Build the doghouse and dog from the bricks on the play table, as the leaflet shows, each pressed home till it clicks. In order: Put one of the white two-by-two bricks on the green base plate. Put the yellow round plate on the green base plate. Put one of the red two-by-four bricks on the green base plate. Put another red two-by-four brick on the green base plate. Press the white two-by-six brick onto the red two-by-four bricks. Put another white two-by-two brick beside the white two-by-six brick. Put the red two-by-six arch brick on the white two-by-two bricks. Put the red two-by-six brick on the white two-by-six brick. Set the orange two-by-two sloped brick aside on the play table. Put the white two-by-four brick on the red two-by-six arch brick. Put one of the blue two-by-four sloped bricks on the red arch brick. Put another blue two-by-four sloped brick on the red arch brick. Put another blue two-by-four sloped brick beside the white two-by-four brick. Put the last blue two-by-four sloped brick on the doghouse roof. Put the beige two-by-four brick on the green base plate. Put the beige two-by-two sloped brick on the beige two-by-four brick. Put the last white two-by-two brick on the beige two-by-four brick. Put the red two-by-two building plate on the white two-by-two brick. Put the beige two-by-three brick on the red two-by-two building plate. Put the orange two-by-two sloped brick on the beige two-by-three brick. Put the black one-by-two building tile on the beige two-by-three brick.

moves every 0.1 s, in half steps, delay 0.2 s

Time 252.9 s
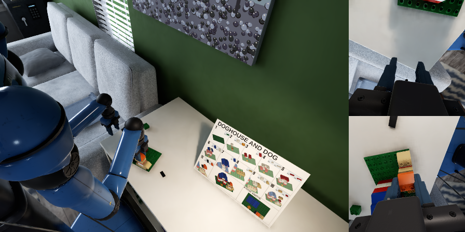C546 R456724399500600499451500413030e439678322 L411729445500600500449500414041e360679385

R500512500
R499514497
hold
hold
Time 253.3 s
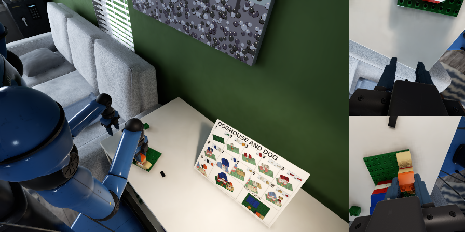C546 R456725399500600500451500413030e439678322 L411729445500600500449500414041e360679385

R500506500
R500504500499500502511
hold
hold
hold
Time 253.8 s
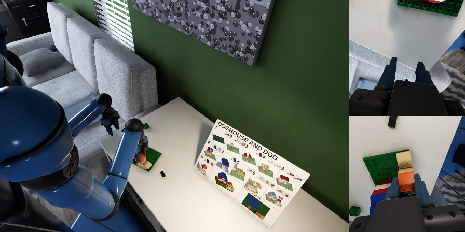C546 R456725399500600499451500413030e439678322 L411729445500600500449500414041e360679385

R500496500
R500474500
R504456498502496501500
R520456489502474501500
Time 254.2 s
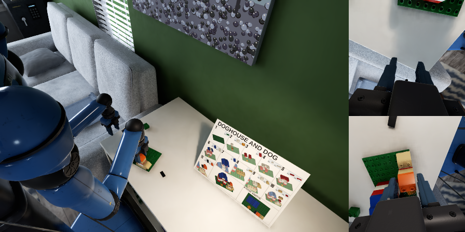C546 R456724399500600499451499413041e439678323 L411729445500600500449500414041e360679385

R538466478500450500506
R551496471500434500500
R557526468500426500500
R558542467498424499500
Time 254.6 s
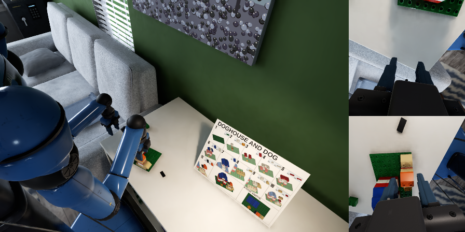C546 R462717396499600500476500403041e440678321 L411729445500600500449500414041e360679385

R557546468499426497500
R551548471501434498500
R542546478500446500500
R530542485500462500500
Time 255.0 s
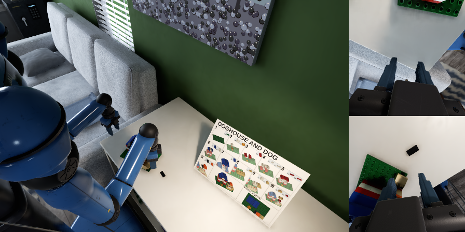C546 R475726389500600500532500405047e440679317 L411729445500600500449500414041e360679385

R519536490501476498500
R508520493501488498500
hold
hold
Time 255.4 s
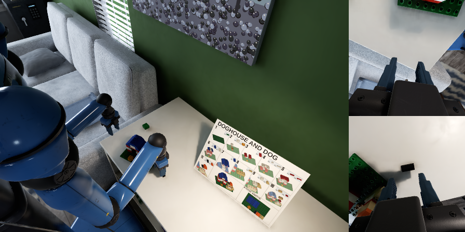C546 R481735385499600500555500416047e440679316 L411729445500600500449500414041e360679385

hold
R502520501498502499500
R503540499498504499500
R502540501
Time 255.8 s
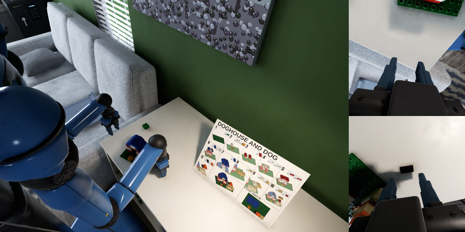C546 R481735385500600500555500417047e440679317 L411729445500600500449500414041e360679385

R502532501
R500520500
R498508499
R498502499
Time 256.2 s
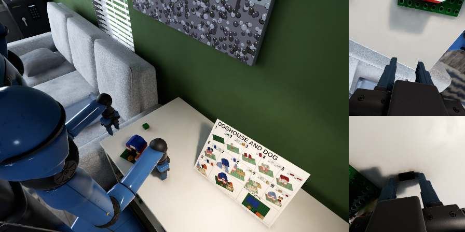C546 R481744385500600499554499416047e441679317 L411729445500600500449500414041e360679385

hold
R500500500500500500460
R502500501500500500460
R502500501500500500460
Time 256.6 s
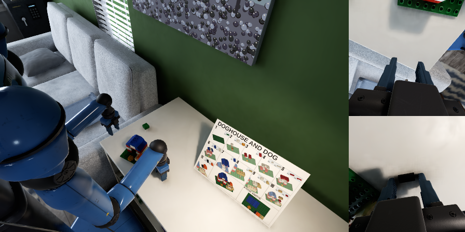C546 R481744385500600499554499416045e441679317 L411729445500600500449500414041e360679385

R500500500500500500462
hold
hold
hold
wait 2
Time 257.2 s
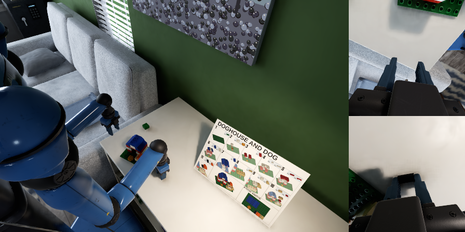C546 R481745385500600499554499416031e441679317 L411729445500600500449500414041e360679385

hold
hold
hold
R499500497
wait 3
R497476501500504500500
R491452504500508500500
R473434515500524500500
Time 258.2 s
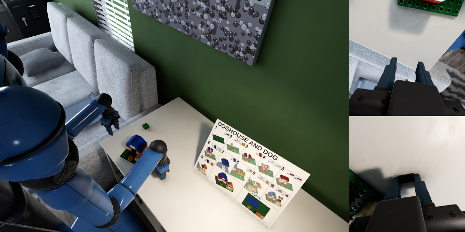C546 R481744385500600499554499416031e440679317 L411729445500600500449500414041e360679385

R456424525500542500500
R443420532500554500500
R435420537501560503500
R432422539505564503500
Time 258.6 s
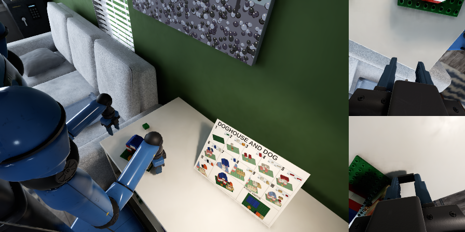C546 R474729389501600500532499405031e440679318 L411729445500600500449500414041e360679385

R431428541509566500500
R427444543511568501500
R425472542509568505500
R444524530500552504500
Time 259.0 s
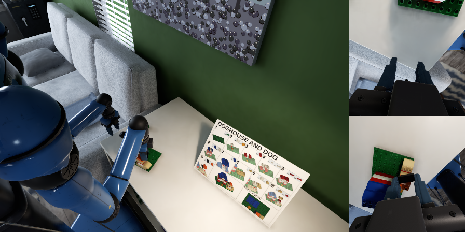C546 R459712398501600504483505402031e439678322 L411729445499600500449500414041e360679385

R468566516491530504500
R486570504491514504500
R496552500495504501500
R501526498497500501500
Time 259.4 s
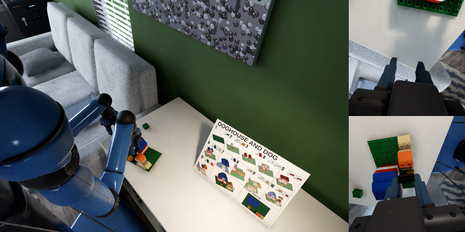C546 R448721404500600501451501413031e438678325 L411729446500600500449500414041e360679385

R501506498
hold
hold
R503502499
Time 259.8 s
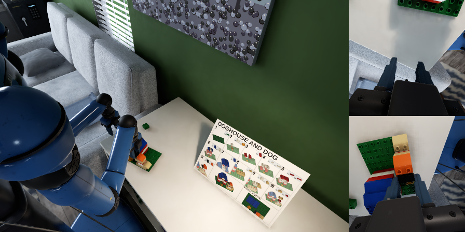C546 R448724403500600500451500413031e438678325 L411729445500600500449500414041e360679385

R506506497
hold
R504502498
R503504499
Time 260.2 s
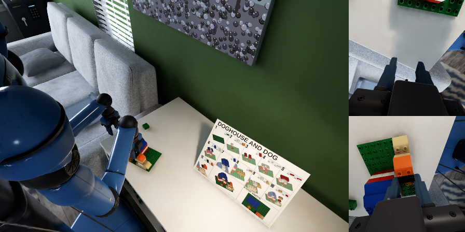C546 R449725403500600500451500413031e439678325 L411729445500600500449500414041e360679385

R500506500
R500508500
R500508500
R501508498
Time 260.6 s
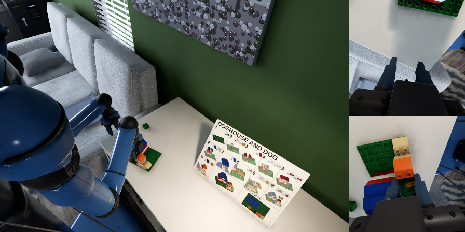C546 R449726403500600500451500413031e439678325 L411729445500600500449500414041e360679385

R502508497
hold
R501506498
hold
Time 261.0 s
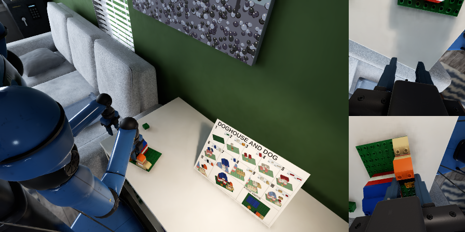C546 R449727403500600500451500413031e439678324 L411729445500600500449500414041e360679385

hold
R501504498
R501504498500500500510
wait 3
R500496500 L502496501501498498500
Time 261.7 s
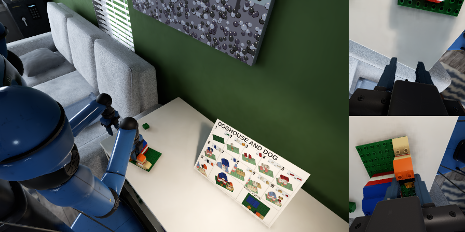C546 R449727403500600500451500413039e439678324 L411729445500600500449500414041e360679385

R503474499 L509480508506486494500
R508452498500498500500 L518462517510474490500
R532438488504492498500 L527440525514460483500
R560432479506488494460 L537420532516446477500
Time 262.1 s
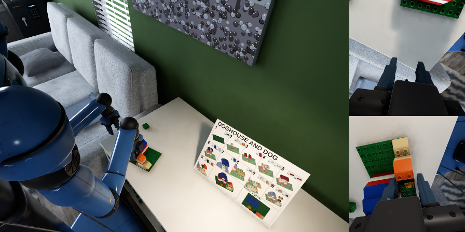C546 R450724403500600500451500413041e439678325 L413726447503600503456504410041e360679385

R582440473508484491500 L542410535514440471500
R596452470509480489500 L544408536514440467500
R602462466509478489500 L543406538511440465500
R605466466507478488500 L542406540508440461500
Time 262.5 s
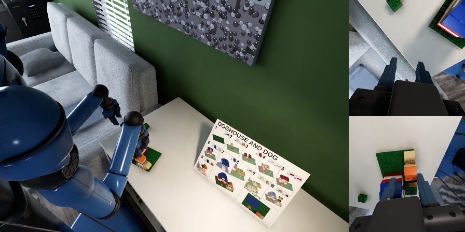C546 R464710398504600506461507408041e440678322 L421709454517597519498519402041e362679387

R605468466508478486500 L543406538508442458500
R604468467508478486500 L543408538504444456500
R605468466506478485500 L537422533501452459500
R607466467506478485500 L531438530500460463500
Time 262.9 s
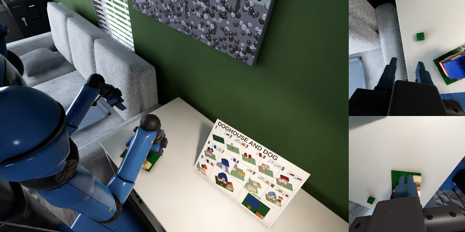C546 R490701389512598515480517403000e443678320 L432685464535586538552516416041e367679392

R605466466506478485500 L524466523500472472500
R605466466507480483500 L515488513500482479500
R605466466505480482500 L508498507501490489500
R604466467505480482500
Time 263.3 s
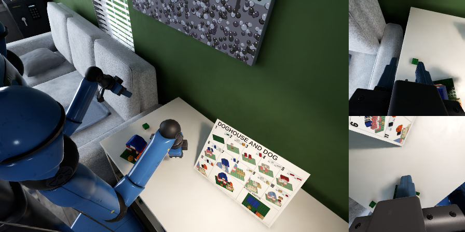C546 R510695382518596521496522403000e450677322 L437676468542578546571503430041e369679394

R604466467505480482500 L498500499500500500500
R605466466504480484500
R605466466504480484500 L500500500
R603466465504480481500
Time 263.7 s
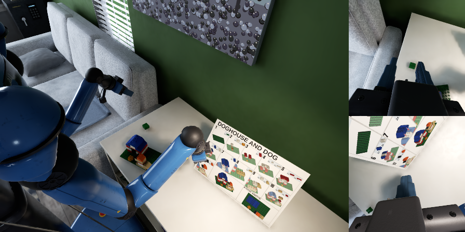C546 R533688375526592529515526405000e461675323 L437676469543577547573501432041e368679394

R602466466504482481500
R602464466504482481500
R602464466504482481500
R602464466502482480500
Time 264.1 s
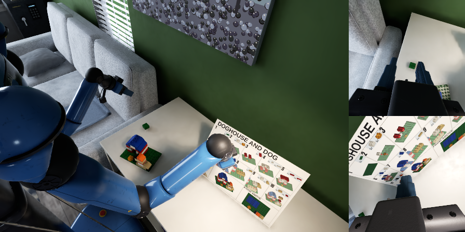C546 R559679366533587537535526410000e475670323 L438676469543577547573501432041e368679394

R602466466502482480500
R602466466502482480500
R600464465503484479500
R601464464503484479500
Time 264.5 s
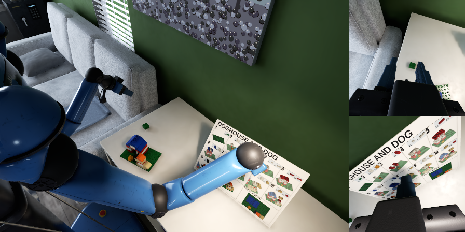C546 R582671358539581544551521417000e490661320 L438676469543577547573501432041e368679394

R602464466500484479500
R602464466500484479500
R602466466501484478500
R599468467501486478500
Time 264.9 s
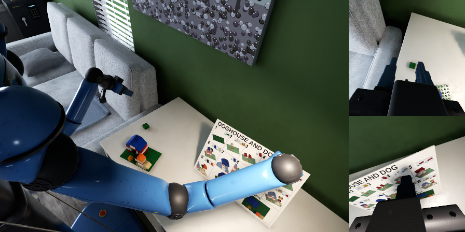C546 R602665351545574550563514423000e504649315 L438676469543577547573501432041e368679394

R589476470500488479500
R577488475501490482500
R554506482500494488500
R534518489500496493500
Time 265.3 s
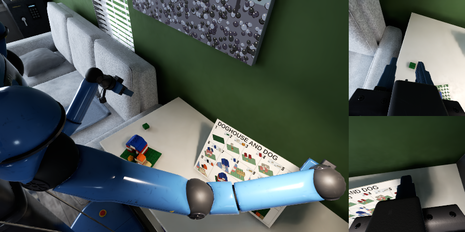C546 R623659344550567556572504431000e517631310 L438676469543577547573501432041e368679394

R515516497
R503504502499500497500
R499500502
hold
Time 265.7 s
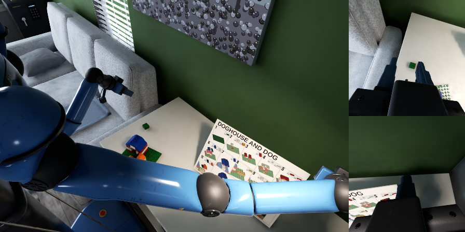C546 R630661342551564557574500433000e520625309 L438676469543577547573501432041e368679394

hold
R499506502 L500506500
R499514502e500514500 L500516500e500514500
R500526500e500528500 L500526500e502530501
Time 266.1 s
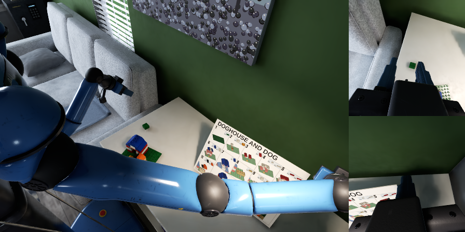C546 R630662342551564557574500433000e520625309 L438677469543577547573501432041e368679394

R500534500e500538500 L500534500e503538502
R500542500e500540500 L500542500e498540499
R500550500e500540500 L500550500e494540494
R500546500e500538500 L500546500e498540496
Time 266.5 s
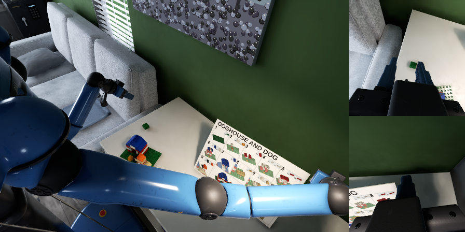C546 R630670342551564557574500433000e520633309 L438685469543577547573501432041e368687394

R500538500e500538500 L500538500e500540500
R498538499e500540500 L498536499e500540500
R498540499e500540500 L498538499e500540500
R500540500e500540500 L500542500e500540500
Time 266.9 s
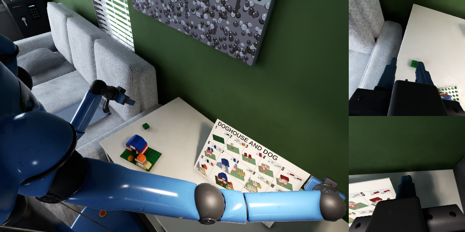C546 R630680342551564557574500433000e520642309 L438695469543577547573501432041e368695393

R500538500e500540500 L500538500e502540501
R499538502e500540500 L500538500e502540501
R500540500e500540500 L500540500e500540500
R500542500e500540500 L500542500e500540500
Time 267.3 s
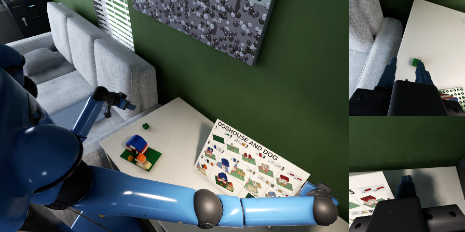C546 R630690342551564557574500433000e520651309 L438705469543577547573501432041e368704393

R500536500e500540500 L500538500e502540501
R500534500e500540500 L500536500e502540501
R498540499e500540500 L500540500e500540500
R498540499e500540500 L500538500e500540500
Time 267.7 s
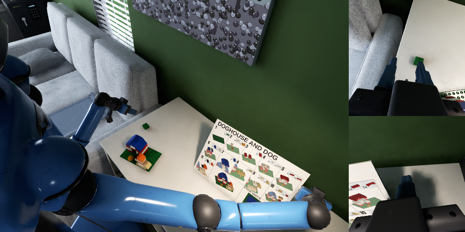C546 R630697342552564557574500433000e520660309 L438713469543577547573501432041e368714393

R500538500e500540500 L498536499e500540500
R500538500e500540500 L498538499e500540500
R500538500e500540500 L500540500e500540500
R500534500e500540500 L500536500e502540504
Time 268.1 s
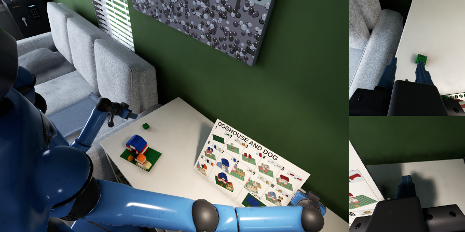C546 R630707342552564557574500433000e520669309 L438721469543577547573501432041e368722393

R500526500e500540500 L500526500e508540507
R500516500e500526500 L500516500e506526506
R500506500
hold
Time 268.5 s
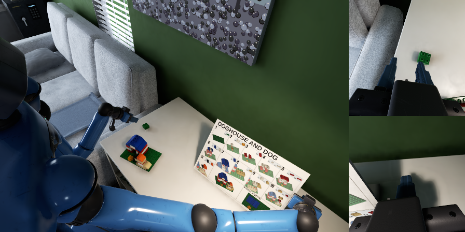C546 R630713342551564557574500433000e520677309 L438728469543577547573501432041e369730394

L498502499
hold
hold
R498502499
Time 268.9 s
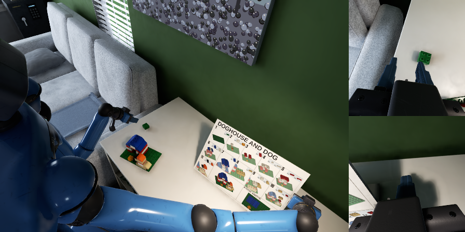C546 R630713342552564557574500433000e520677309 L438728469543577547573501432041e368730394

R498500496
hold
hold
hold
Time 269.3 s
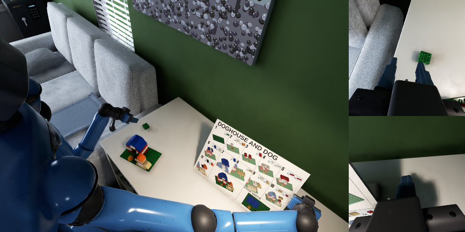C546 R630713341552564557574500433000e519677309 L438728469543577547573501432041e368730394

R492500509
R484500516
R480500519
R478500518
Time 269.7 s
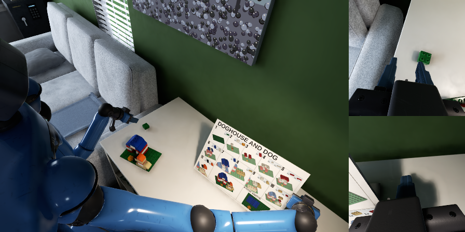C546 R628713343551564557574500433000e518680310 L438728469543577547573501432041e368730394

R478500518
R477500519
R475500523
R472500525
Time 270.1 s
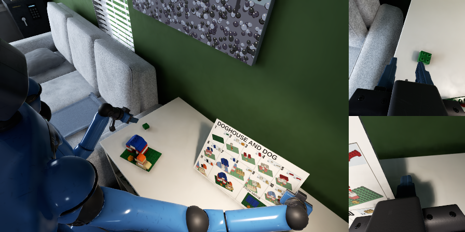C546 R623713347552564557574500433000e514687312 L438728469543577547573501432041e368730394

R471500527
R470500529
R471498527
R469498526
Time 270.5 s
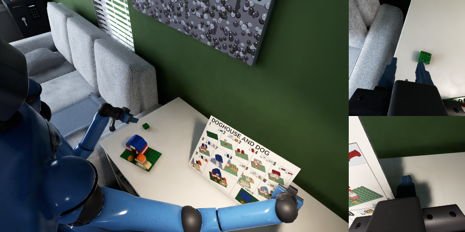C546 R617713353552564557574500433000e509694315 L438728469543577547573501432041e368730394

R469500526
R471500527
R471500527
R468500528
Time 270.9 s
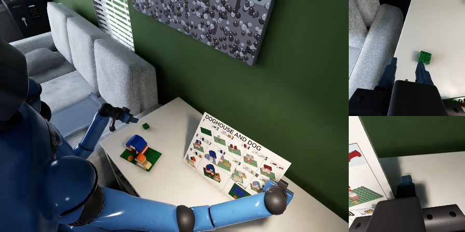C546 R610713359552564557574500433000e504700317 L438728469543577547573501432041e368730394

R469500526
R471500527
R471500527
R471500527499500502500
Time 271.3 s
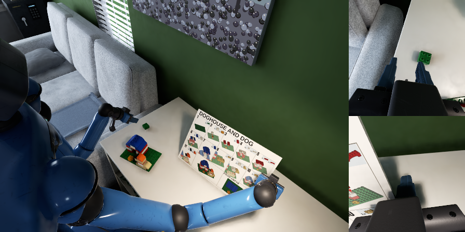C546 R603713365552564557574500433000e500704320 L438728469543577547573501432041e368730394

R471500527
R469500526
R469498526
R470498529
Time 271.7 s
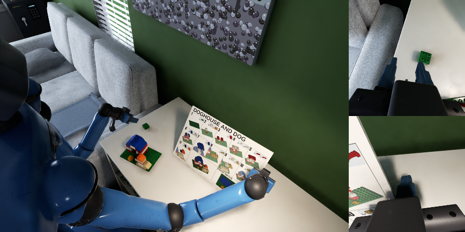C546 R596713371551565556574500433000e495708322 L438728469543577547573501432041e368730394

R471500527
R469500526
R469500526
R471500527
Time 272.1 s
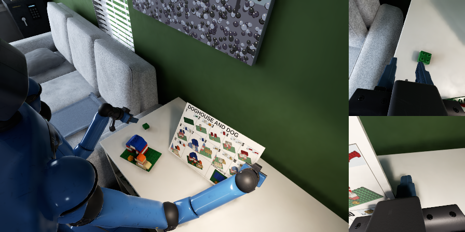C546 R590713377551565557574500433000e491711325 L438728469543577547573501432041e368730394

R471500527
R471498527
R472498525
R475500520
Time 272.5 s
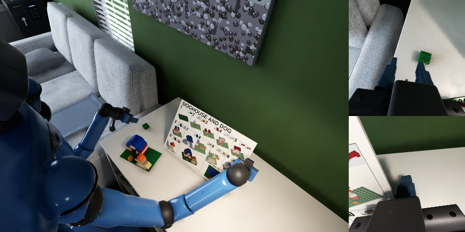C546 R583713383551565557574500433000e487713327 L438728469543577547573501432041e368730394

R493500505
R514500487
R523500481
R520500481
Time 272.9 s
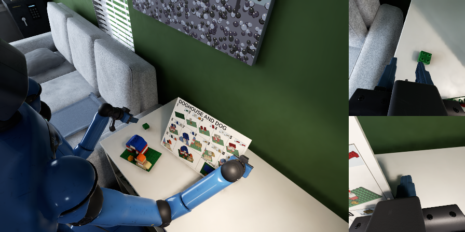C546 R582713384551565557574500433000e486714328 L438728469543577547573501432041e368730394

R510498490
hold
hold
L517498514494500506540
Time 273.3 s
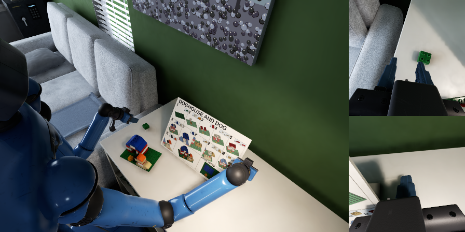C546 R585713382551565557574500433000e488713327 L438728469543577547573501432041e368730394

L537496533486500513540
L556496548479502520540
L569494560474502525540
L576490564472502525530
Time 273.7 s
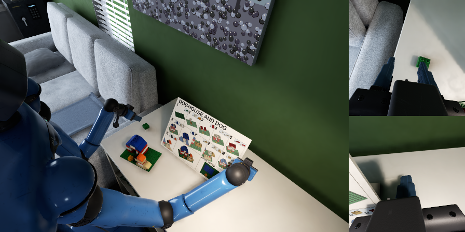C546 R585713382551565557574500433000e488713327 L447727477534586537572501431071e381728407

L578488565474502525500
L575488566476502521500
L573490562477502519500
L560498553479502520500
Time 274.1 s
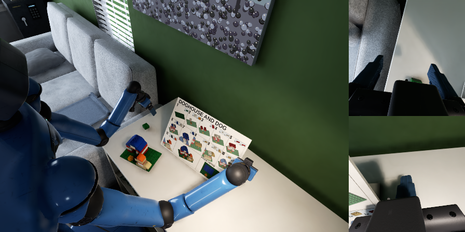C546 R585713382551565557574500433000e488713327 L462726490520596521571501430094e404713430

L544504539478502522500
L536508530479500520500
L528518523486500513500
L519526515493500505500
